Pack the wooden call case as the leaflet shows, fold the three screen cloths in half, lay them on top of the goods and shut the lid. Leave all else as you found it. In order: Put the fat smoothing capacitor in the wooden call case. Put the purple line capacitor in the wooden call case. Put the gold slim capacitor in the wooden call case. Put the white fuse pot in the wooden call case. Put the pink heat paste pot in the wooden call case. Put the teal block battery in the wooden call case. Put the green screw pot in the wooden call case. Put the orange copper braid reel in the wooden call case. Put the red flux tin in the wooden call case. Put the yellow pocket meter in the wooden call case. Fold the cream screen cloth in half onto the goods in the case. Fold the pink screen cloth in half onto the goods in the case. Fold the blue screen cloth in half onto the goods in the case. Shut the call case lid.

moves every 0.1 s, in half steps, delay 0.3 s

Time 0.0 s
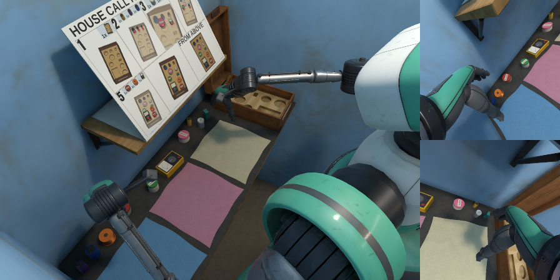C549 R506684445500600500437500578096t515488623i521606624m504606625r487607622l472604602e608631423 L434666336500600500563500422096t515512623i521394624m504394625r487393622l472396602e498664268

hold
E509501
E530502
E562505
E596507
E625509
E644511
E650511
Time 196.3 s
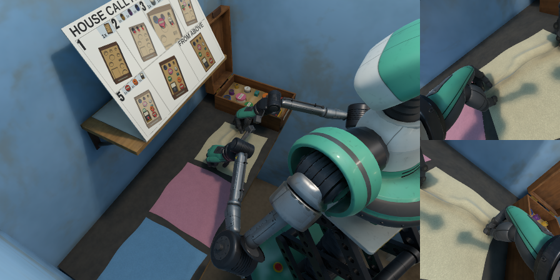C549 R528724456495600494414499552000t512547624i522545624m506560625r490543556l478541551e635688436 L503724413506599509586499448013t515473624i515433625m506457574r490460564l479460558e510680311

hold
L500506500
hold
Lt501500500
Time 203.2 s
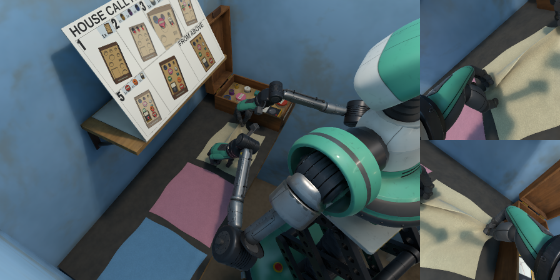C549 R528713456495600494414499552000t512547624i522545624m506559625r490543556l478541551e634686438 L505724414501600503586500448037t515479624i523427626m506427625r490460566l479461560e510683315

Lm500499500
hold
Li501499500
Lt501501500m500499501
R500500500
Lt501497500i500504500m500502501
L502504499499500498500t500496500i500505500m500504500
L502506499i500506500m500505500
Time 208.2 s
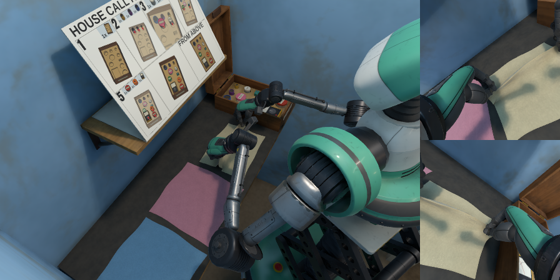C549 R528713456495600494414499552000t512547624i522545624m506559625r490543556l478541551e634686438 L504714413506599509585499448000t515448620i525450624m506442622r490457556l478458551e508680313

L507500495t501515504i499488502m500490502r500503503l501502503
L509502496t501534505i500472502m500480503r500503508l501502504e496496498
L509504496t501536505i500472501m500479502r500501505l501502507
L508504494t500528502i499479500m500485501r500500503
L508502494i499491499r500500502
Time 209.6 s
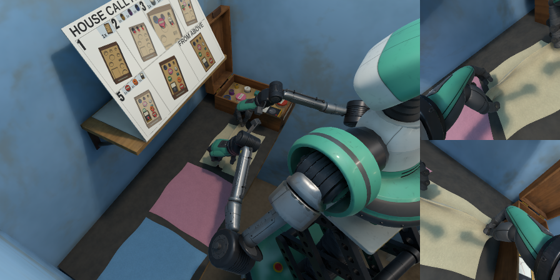C549 R528713456495600494414499552000t512547624i522545624m506559625r490543556l478541551e634686438 L507715412506599509585499448055t515488625i524418625m506418625r490460566l479461560e508680311

L500520503497500502500t500499500i500501500m500501500r499500500l501500500
L500522503497500502500t500493499i500504500m500505499r500500499l500500499
L498522504497500502500t500503500i500499500m500499500r500500501l500500501
L498518501t500503500i500499500m500499500
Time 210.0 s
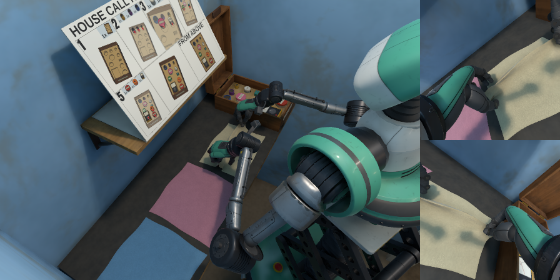C549 R528713456495600494414499552000t512547624i522545624m506559625r490543556l478541551e634686438 L507718412505600507586499448041t515480624i524424625m506424625r490460565l479461559e509681312

L498512501498500501500i500499500
L500510500498498501500
hold
hold
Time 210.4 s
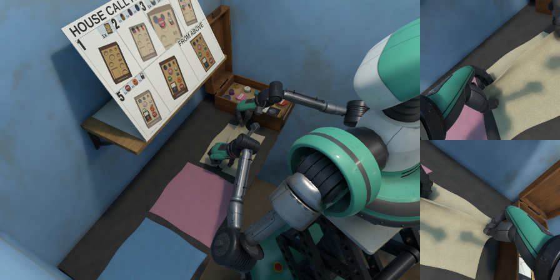C549 R528713456495600494414499552000t512547624i522545624m506559625r490543556l478541551e634686438 L506722413504600505586500448043t515482624i524424625m506424625r490460566l478461560e510682313

L500500500
hold
Lt500498500i500501500m500501500
Lt500494500i500505500m500504500
hold
Lt500495500i500505500m500504500
Lt500496500i500504500m500504500
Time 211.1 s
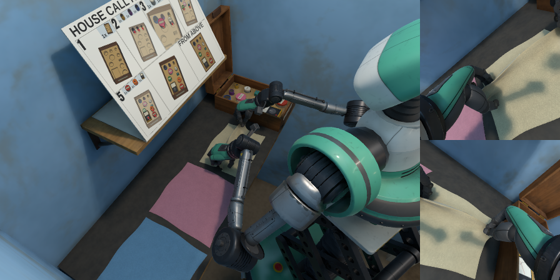C549 R528713456495600494414499552000t512547624i522545624m506559625r490543556l478541551e634686438 L506723413503600504586500449044t515483624i524424625m506424625r490460566l478461560e510683314

Lt500496500i500504500m500504500
Lt500496500i500505500m500504500
Lt500496500i500504500m500504500
Lt500496500i500505500m500504500
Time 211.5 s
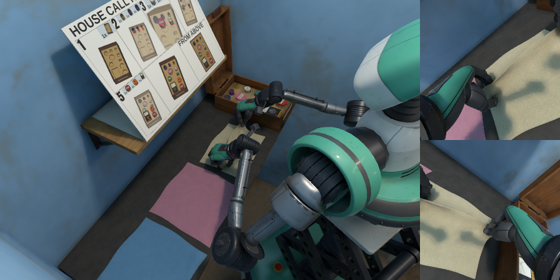C549 R528713456495600494414499552000t512547624i522545624m506559625r490543556l478541551e634686438 L506723413503600504586500449032t515476624i524429625m506428625r490460566l478461560e510683314

Lt500496500i500505500m500504500
Lt500496500i500505500m500504500
Lt500496500i500505500m500504500
Lt500495500i500505500m500504500
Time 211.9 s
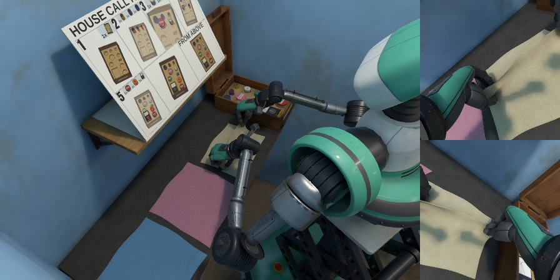C549 R528713456495600494414499552000t512547624i522545624m506559625r490543556l478541551e634686438 L506723413503600504586500449021t515471624i524436625m506434625r490460566l478461560e510683314

Lt500495500i500505500m500504500
Lt500495500i500505500m500504500
Lt500495500i500506500m500504500
Lt500495500i500506500m500505500
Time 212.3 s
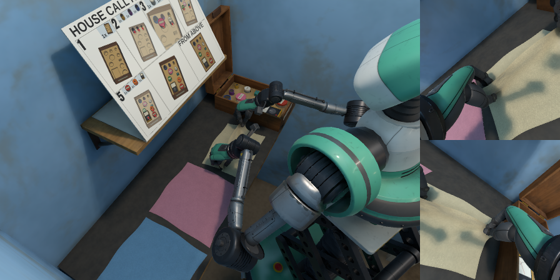C549 R528713456495600494414499552000t512547624i522545624m506559625r490543556l478541551e634686438 L506723413503600504586500449012t515467625i524441625m506438625r490460566l478461560e510683314

Lt500495500i500506499m500505500
Lt500492499i499507498m500505500
Lt500495499i499506498m500506500
Lt500496498i499503499m500507499
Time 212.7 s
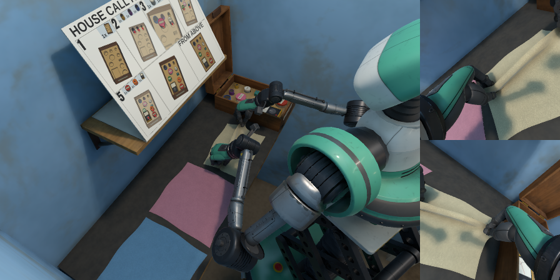C549 R528713456495600494414499552000t512547624i522545624m506559625r490543556l478541551e634686438 L506723413503600504586500449002t515462625i524447626m506444625r490460566l478461560e510683314

Lm500508498
Lt501486496i498506498m500505497r500500499l500500499
Lt502475491i496511496m499508494r500500497l501500497
Lt503465485i494516493m498513491
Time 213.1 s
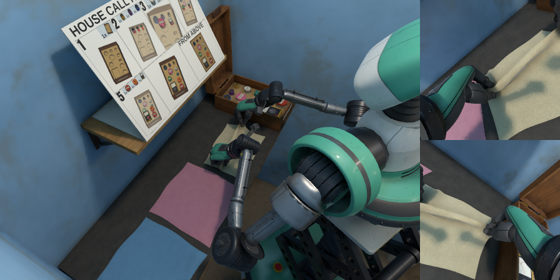C549 R528713456495600494414499552000t512547624i522545624m506559625r490543556l478541551e634686438 L506723413503600504586500449000t515463626i525449626m506447627r490460566l478461560e510683314

Lr500500497l501499497
Lt503466484r500500497l501500497
Lt504467485i492513494r500500497l501500498
Lr500500497l500500498
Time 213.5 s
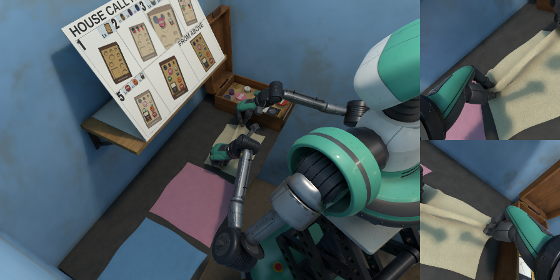C549 R528713456495600494414499552000t512547624i522545624m506559625r490543556l478541551e634686438 L506723413503600504586500449000t515463626i525449626m507448626r490460564l479461558e510683314

Lr500500497l500500498
Ll500500498
L500494500r500499498l500499498
L498490501500502500500
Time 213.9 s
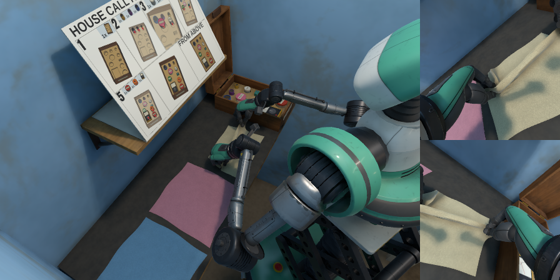C549 R528713456495600494414499552000t512547624i522545624m506559625r490543556l478541551e634686438 L506723413503600504586500449000t515461625i527451625m507448626r490460560l479461555e510683314

L497482500r499499499l500499499
L496476501503502500500r499499499l500499499
R500492500 L494466502503502500500
R500484500 L494460502503504500500r500499499l500499499
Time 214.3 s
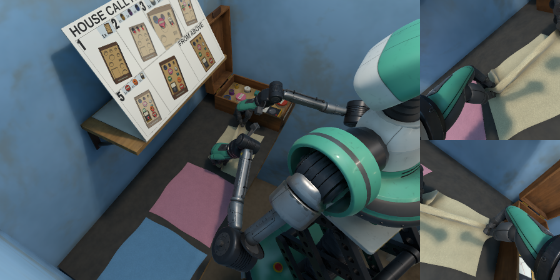C549 R528713456495600494414499552000t512547624i522545624m506559625r490543556l478541551e634686438 L506722413503600504586500449000t515460625i527450626m507448626r491460558l479460552e510682314

R500474500498498501500 L494458502503504500500r500499499
R500468500 L494458502503504500500r500498499
R501462502498498501500 L494458502503504500500i493514494
R500458500497498502500 L494458502503504500500e486484500
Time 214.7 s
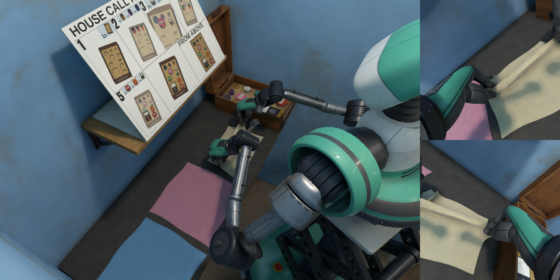C549 R528712456495600494414499552000t512547624i522545624m506559625r490543556l478541551e633686439 L505716413503600506585501447000t515460625i527451625m507448626r490459557l478459551e509681314

R500454500496498501500 L494458502e484484502
R498454501496498501500e493478522 L493458500503502500500
R500458503e499472530 L494464502503504498500
R501466502498498501500e500476524 L496468501
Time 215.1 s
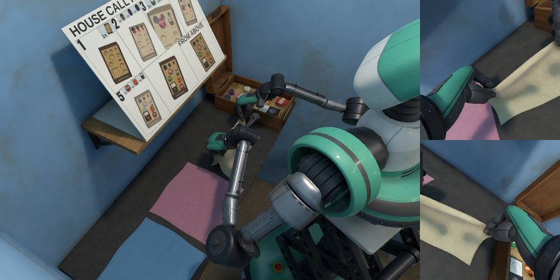C549 R528704456494600492414499550000t512547624i522545624m506559625r490543556l478541551e632684440 L504707414503600508583502445000t514460625i526451625m507448626r490457556l478458551e506678314

R500472500 L496474501
R501480502 L497482500501502502500
hold
R500496500 L500496500
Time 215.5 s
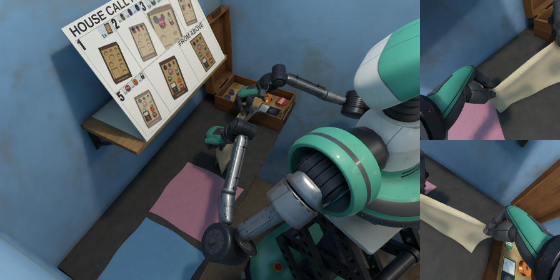C549 R528696456494599490413499549000t512547624i522545624m506559625r490543556l478541551e632679445 L502700414504599510582502443000t514461625i526451625m507448626r490457556l478458551e504676314

hold
hold
hold
hold
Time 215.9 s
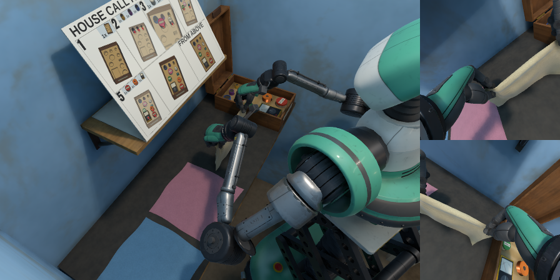C549 R528693456494599490413499549000t512547624i522545624m506560625r490543556l478541551e631678445 L502697414503599510582503442000t514461625i526451625m507448626r490457556l478458551e503675315

hold
hold
hold
hold
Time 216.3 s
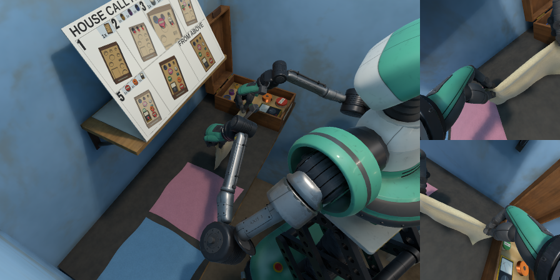C549 R528693456494599490413499549000t512547624i522545624m506559625r490543556l478541551e631678445 L502697414503599510582503442000t514461625i526451625m507448626r490457556l478458551e503675315

hold
hold
R503498498500502500500 L496498501500502500500
R507496495 L493498500500506500500
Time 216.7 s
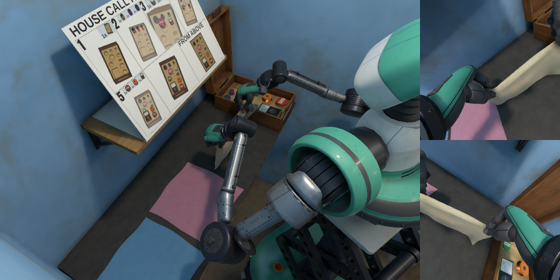C549 R528693456494599490413499549000t512547624i522545624m506559625r490543556l478541551e631678445 L502697414503599510582503442000t514461625i526451625m507448626r490457556l478458551e503675315

R509496491498504501500 L490496502500510503500
R509494489498508501500 L488496504501512504500
R511494485498510501500 L483494504499516506500
R513494481500510500500 L480494507499520506500
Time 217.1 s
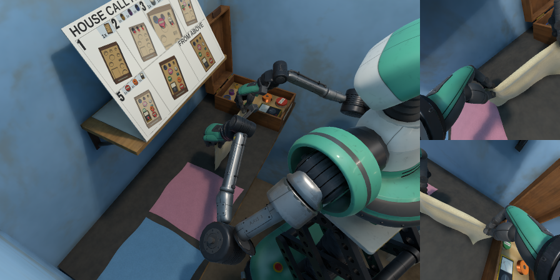C549 R528693456494599490413499550000t512547624i522545624m506559625r490543556l478541551e631678445 L501697415503599510581503441000t514461625i526451625m507448626r490457556l478458551e503675314

R514496478499510498500 L480492509499522506500
R513494476499510498500 L480494509500522507500
R510494473498510501500 L481494508500522507500
R510494473498510501500 L481496508500522507500
